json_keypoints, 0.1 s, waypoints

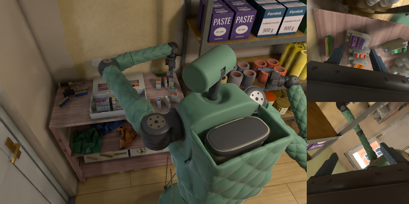R 282 -518 271, 50 86 5, -31 23 -92, 110. L 743 -162 110, 0 1 -100, -95 31 0, 64. Base. Camera -461 455 1139, 66 -26 -71, -38 -92 -2
{"right": {"points": [221.7, -621.9, 265.1, 301.7, -533.4, 331.4, 261.9, -503.1, 211.4]}, "left": {"points": [742.9, -163.4, 230.2, 703.0, -149.4, 110.4, 782.7, -175.1, 110.1]}, "base": [0.0, 0.0, 0.000]}

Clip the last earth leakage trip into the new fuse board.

{"right": {"points": [222.5, -621.0, 265.4, 302.3, -532.3, 331.7, 262.4, -502.0, 211.7]}, "left": {"points": [743.9, -167.2, 229.9, 704.9, -152.4, 109.9, 783.6, -181.0, 110.0]}, "base": [0.0, -0.1, -0.001]}
